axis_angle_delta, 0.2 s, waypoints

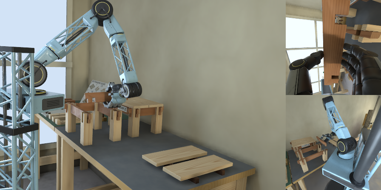R 469 -194 298, 43 86 -28, -10 -26 -96, 54, tips 0 -41 176, 30 37 178, 0 36 178, -30 36 178. Base. Camera -877 -1193 565, 86 49 -15, 50 -87 5

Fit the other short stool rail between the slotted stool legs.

position: -1.7 2.9 -4.7; rotation: 0.92 -0.39 -0.03 14.1; gripper: 4.0; thumb: 0.0 2.9 -0.8; index: 0.0 -1.5 -0.3; middle: 0.0 -1.5 -0.3; ring: 0.0 -1.5 -0.3
base: 0.0 0.0 0.0
